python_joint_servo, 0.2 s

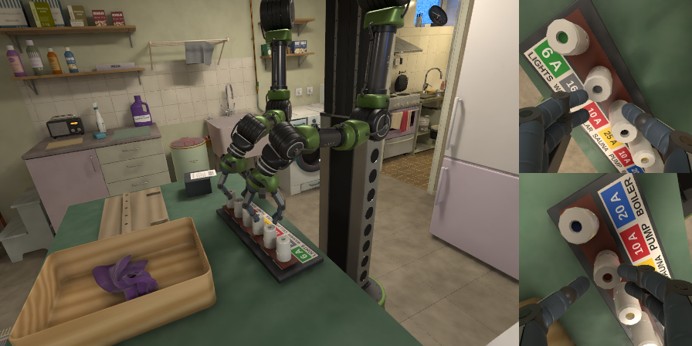R joints -34 2 96 -36 -80 -115, 472 -35 113, 0 0 -100, -86 51 0, 33, tips 0 -26 144, 12 21 145, -12 28 147. L joints -3 -2 101 27 -70 136, 499 153 118, -1 0 -100, 71 -70 -1, 35, tips 0 27 145, 12 -27 147, -12 -25 146. Torso joints 817. Base. Camera 901 685 529, -55 -74 -38, -78 62 -7
right.servo_j([-0.589, 0.038, 1.675, -0.626, -1.403, -2.005])
right.gripper.move(0.033)
right.move_thumb(0.000, -0.026, 0.144)
right.move_index(0.012, 0.021, 0.145)
right.move_middle(-0.012, 0.028, 0.147)
left.servo_j([-0.053, -0.034, 1.770, 0.470, -1.221, 2.367])
left.gripper.move(0.035)
left.move_thumb(0.000, 0.027, 0.145)
left.move_index(0.012, -0.027, 0.147)
left.move_middle(-0.012, -0.025, 0.146)
torso.move(0.817)
base.move(0.000, 0.000, 0.000)

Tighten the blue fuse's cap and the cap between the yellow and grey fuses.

right.servo_j([-0.550, -0.007, 1.747, -0.568, -1.331, -2.164])
right.gripper.move(0.037)
right.move_thumb(0.000, -0.027, 0.145)
right.move_index(0.012, 0.025, 0.146)
right.move_middle(-0.012, 0.029, 0.147)
left.servo_j([-0.153, -0.056, 1.802, 0.310, -1.122, 2.653])
left.gripper.move(0.038)
left.move_thumb(0.000, 0.028, 0.145)
left.move_index(0.012, -0.027, 0.146)
left.move_middle(-0.012, -0.027, 0.147)
